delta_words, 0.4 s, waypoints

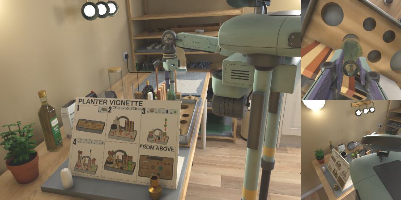R 77 418 1231, 0 100 0, 25 0 -97, 24. Base. Camera 625, -3 37 93, 100 7 0

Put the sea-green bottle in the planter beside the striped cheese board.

R down 28 close 12 B500500500
